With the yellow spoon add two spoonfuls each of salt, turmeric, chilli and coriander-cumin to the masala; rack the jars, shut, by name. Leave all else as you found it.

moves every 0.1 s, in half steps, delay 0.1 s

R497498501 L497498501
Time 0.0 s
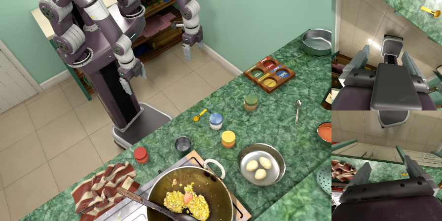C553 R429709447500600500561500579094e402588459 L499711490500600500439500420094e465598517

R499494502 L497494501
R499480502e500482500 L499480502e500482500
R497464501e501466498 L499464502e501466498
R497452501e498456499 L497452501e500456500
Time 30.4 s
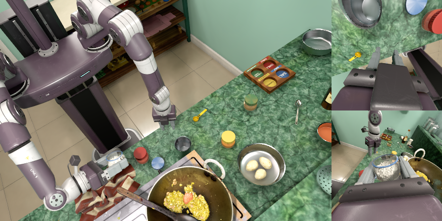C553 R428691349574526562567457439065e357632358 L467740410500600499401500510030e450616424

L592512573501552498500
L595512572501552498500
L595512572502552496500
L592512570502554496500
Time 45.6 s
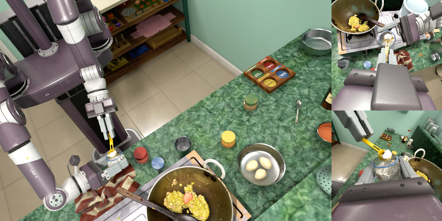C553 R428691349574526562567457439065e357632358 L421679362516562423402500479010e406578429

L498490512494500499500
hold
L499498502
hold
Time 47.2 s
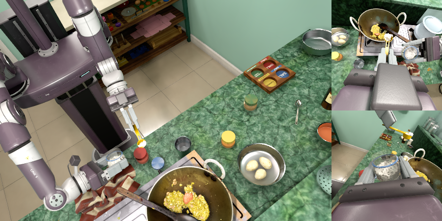C553 R428691349574527562567457439065e357632358 L449675363535558426410498456010e418579430

L557532440493486508500
L549536431493488510500
L543538430489488512500
L534538432483482518500
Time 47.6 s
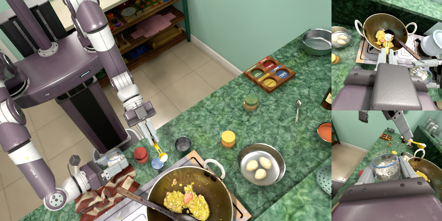C553 R428691349574527562567457439065e357632358 L461682352538557427415491448010e423587423

L527534437476476528500
L512524452461468547500
L497514469448458563500
L489506478441456571500
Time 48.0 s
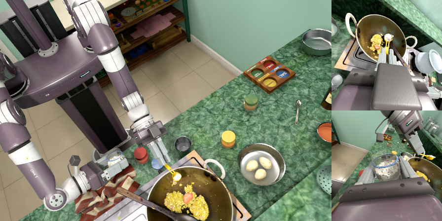C553 R428691349574526562567458439065e357632358 L468690337540550423436455437010e427602413

L490500481440458572500
L495498484441462575500
L499496486441466575500
L504492488440468577500
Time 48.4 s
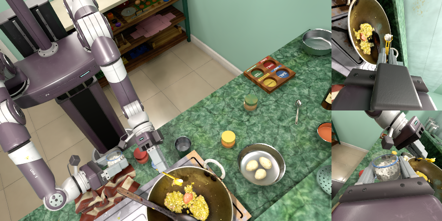C553 R428691349574526562567457439065e357632358 L466691333541538417486413453010e427607411

L507492492439470579500
L509494496441472579500
L512494499439476579500
L517496502439478579500
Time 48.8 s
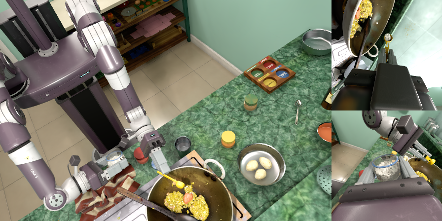C553 R428691349574526562567457439065e357632358 L468689331544522413553415505010e429615409

L518500505440482577500
L517502507447486569500
L514504508455490558500
L508502507473494533500
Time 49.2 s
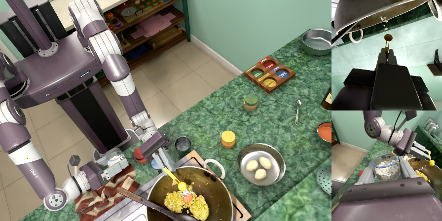C553 R428691349574526562567458439065e357632358 L472690331546510412582458539010e430621409

hold
L499496502
hold
hold
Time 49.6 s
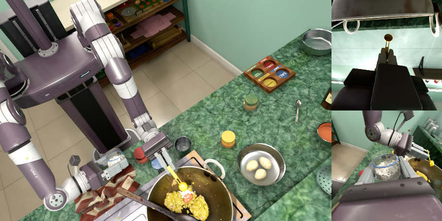C553 R428691349574526562567457439065e357632358 L473690332548506412586476545010e431624409

L486492504522506471500
L475486509548510442500
L470484513558514427500
L468486517561520421500
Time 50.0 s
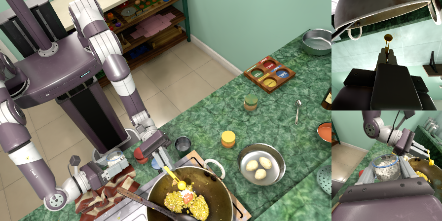C553 R428691349574526562567458439065e357632358 L470688333546513412576443531010e429616410

L470492518562524420500
L472494521561526421500
L476494528561528421500
L476492535561532421500
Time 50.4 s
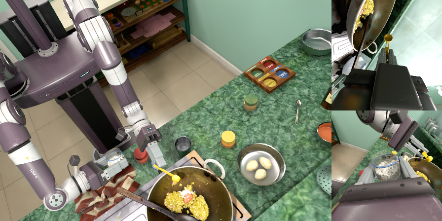C553 R428691349574526562567458439065e357632358 L464687337542528414530406484010e426606413

L475486546562536424500
L475478555562540427500
L474472565561544429500
L473466572560546430500
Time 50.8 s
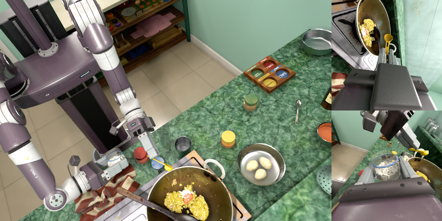C553 R428691349574526562567458439065e357632358 L458683347539545420467425442010e422592421

L469458574563552434500
L465454572564556441500
L445452564564560457500
L421452548564558473500
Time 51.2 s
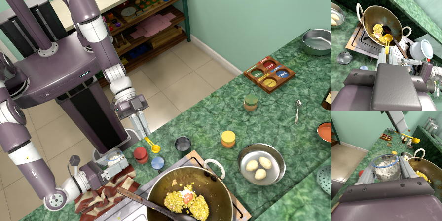C553 R428691349574526562567458439065e357632358 L450675363533564431420480444010e415574435

L400460525560550494500
L389472503553538511500
L397482489549528515500
L410490481545522513500
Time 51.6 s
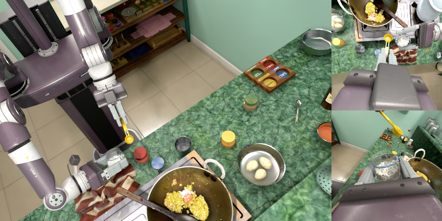C553 R428691349574526562567457439065e357632358 L433667367516586452405501469010e408567441

L448504479535514510500
L482514479524504506500
L498512487512500504500
hold
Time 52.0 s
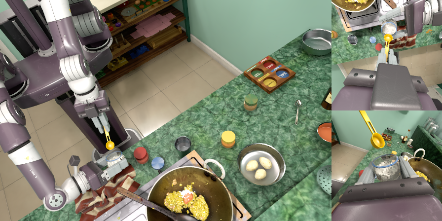C553 R428691348574526562567457439065e357632358 L421668362505597477402500479010e406571430

hold
hold
L499498502
hold
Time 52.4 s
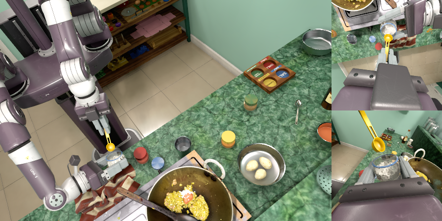C553 R428691349574526562567457439065e357632358 L421669362505597477402500479010e406571430

hold
hold
L501502494508500502500
L503508486514500503500
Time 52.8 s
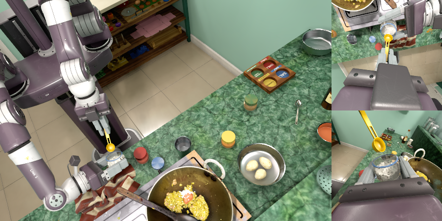C553 R428691349574526562567457439065e357632358 L421669361505597478402500479010e406572428

L506520481517498502500
L507530479514498503500
L508532481508500502500
L508530489504500500500
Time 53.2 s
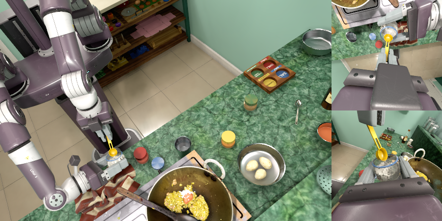C553 R428691349574526562567457439065e357632358 L422673357502599489402500478010e408577421

L505522496
L503514495
L502506492
L502500488
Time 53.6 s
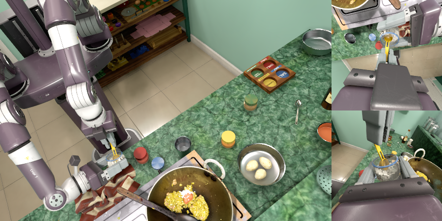C553 R428691349574527562567457439065e357632358 L424679354502600491402500478010e409582416

L504496484497500501500
L504494484494500499500
L501492489490500497500
L499494493484500496500
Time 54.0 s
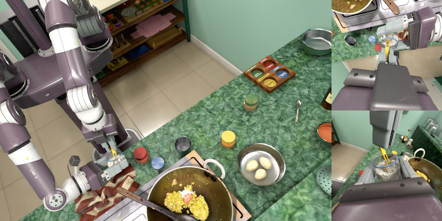C553 R428691348574526562567457439065e357632358 L424678351502599490402500478010e410583415

L500500500475500496500
L500506509467500494500
L500508513464498492500
L499508515464498492500
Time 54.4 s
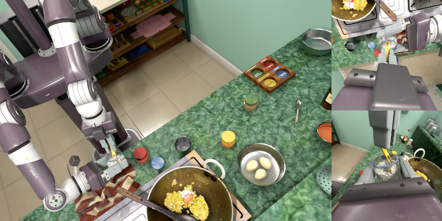C553 R428691348574526562567458439065e357632357 L424679351507595470402500478010e408578422

L496506516464500492500
L495504518463500493500
L495502522465500493500
L494498524468500492500
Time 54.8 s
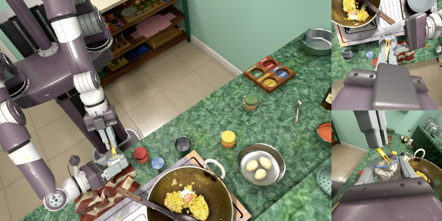C553 R428691349574526562567457439065e357632358 L424680354511585448402500478010e407576426

L491496525468500492500
L489496524469502494500
L491492525473502495500
L492488523475502496500
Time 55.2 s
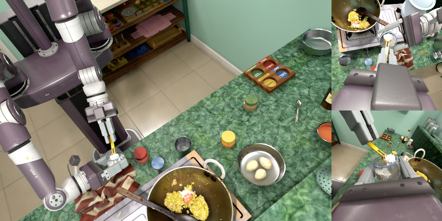C553 R428691349574526562567457439065e357632358 L422680359516569430402500479010e406577430

L493484521481500497500
L495484518489500499500
L496490512
L499496506498500499500
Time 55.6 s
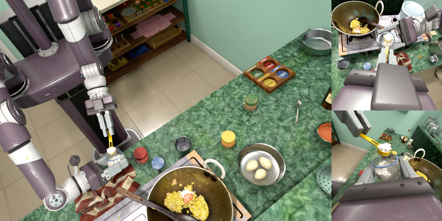C553 R428691349574526562567457439065e357632358 L420677364517558420402500479010e405578432

hold
hold
hold
hold
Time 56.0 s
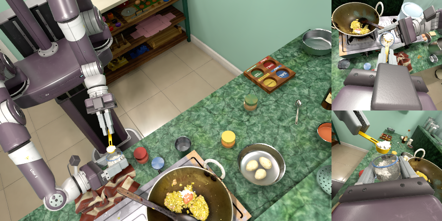C553 R428691349574526562567457439065e357632358 L420677364517558420402500479010e405578432

L506486510500498500500
L519474515500494500500
L551480512500486500500
L580492504500480500500
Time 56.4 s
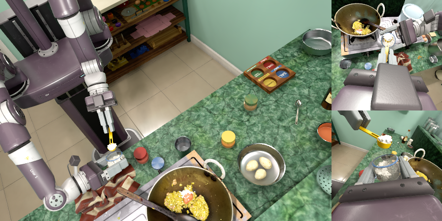C553 R428691349574526562567457439065e357632358 L424674365520558421403500476010e407575436

L596500500500476500500
L599502494500474500500
L594508485497476501500
L586516472496478503500
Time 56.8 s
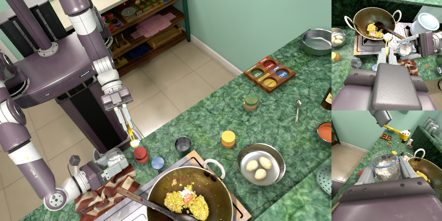C553 R428691349574526562567458439065e357632358 L444674365532558425408499460010e415578433

L572524455494482506500
L559532441493486508500
L551536432491488509500
L543538430489488512500
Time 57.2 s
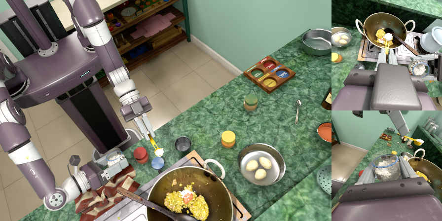C553 R428691349574527562567457439065e357632358 L458680356538557427414494450010e421585426

L534538432482482520500
L527536437475476530500
L511526454462468545500
L497514469449458561500
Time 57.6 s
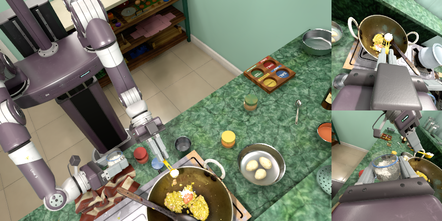C553 R428691349574527562567458439065e357632358 L468689339540553425427469439010e427600415

L489504478441456571500
L490500481439458574500
L495498484441462575500
L500496487441464575500
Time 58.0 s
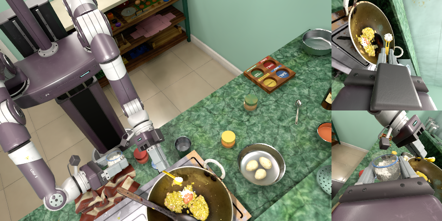C553 R428691349574526562567457439065e357632358 L466691334541539418478417449010e427608412

L504492488440468577500
L507492492439470579500
L509494496441474579500
L513494498439476579500
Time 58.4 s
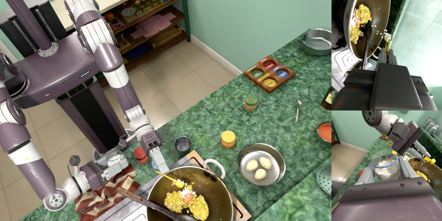C553 R428691349574526562567457439065e357632358 L468690331543525413540408493010e428614410

L517496502439478579500
L518500505440482577500
L517502507447486569500
L514502508455490558500
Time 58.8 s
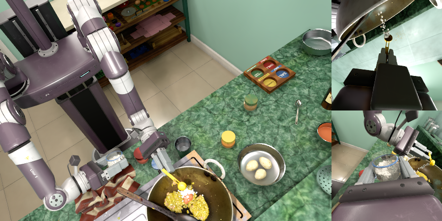C553 R428691349574526562567457439065e357632358 L472690331546511412580452536010e430622410

L506502506473494533500
L501500503
hold
L498496504500500500500
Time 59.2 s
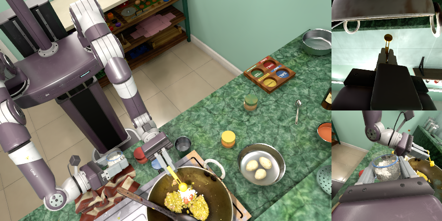C553 R428691349574526562567457439065e357632358 L473690331548506412586476545010e430625409

hold
L499498502
hold
hold
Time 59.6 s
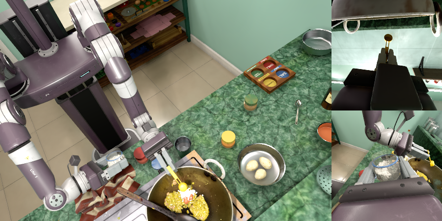C553 R428691349574526562567457439065e357632358 L473690332548506412586476545010e430624409

hold
hold
hold
hold
